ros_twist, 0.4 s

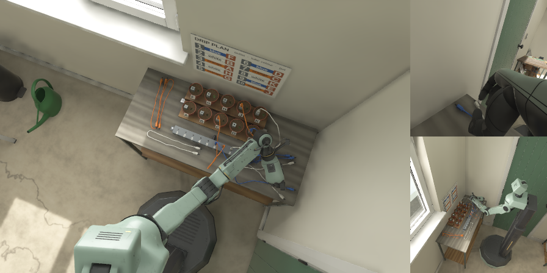R 507 -433 86, -1 -48 -88, -90 -38 22, 12, tips 22 34 128, 23 78 130, 8 52 90, -13 48 80. Base. Camera 231 -148 1519, 22 10 -97, 38 -92 0

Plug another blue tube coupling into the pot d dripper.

twist: {linear: {x: -0.031, y: -0.074, z: -0.072}, angular: {x: 0.20, y: -0.33, z: -0.51}}
gripper: {position: 0.012}
thumb: {thumb_x: 0.000, thumb_y: 0.000, thumb_z: 0.000}
index: {index_x: 0.000, index_y: 0.000, index_z: 0.000}
middle: {middle_x: 0.000, middle_y: 0.000, middle_z: 0.000}
ring: {ring_x: 0.000, ring_y: 0.000, ring_z: 0.000}
cmd_vel: {linear: {x: 0.000, y: 0.000}, angular: {z: 0.000}}
